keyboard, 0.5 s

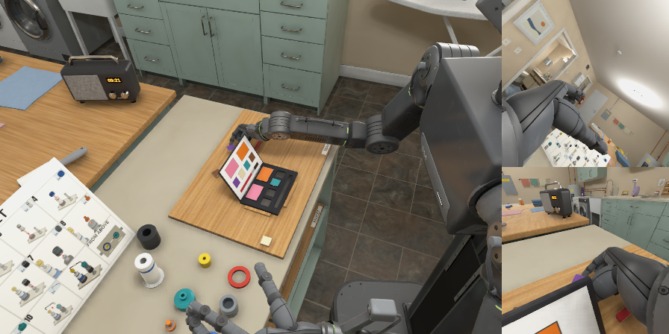R -117 822 852, -64 73 -23, -34 0 94, 12, tips 13 23 104, 12 57 105, 6 37 54, -8 34 49, -18 33 44. L -54 411 182, -63 -10 77, 72 29 62, 81, tips 13 10 103, 18 -89 104, 3 -89 105, -11 -90 102, -24 -88 86. Base. Camera 862, -5 73 68, 100 7 0

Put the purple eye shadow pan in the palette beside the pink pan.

R> d105 r11 s31 q15 x12 index 0 1 1 middle 0 -1 3 ring 0 1 1 little 0 1 0 L> d1 w1
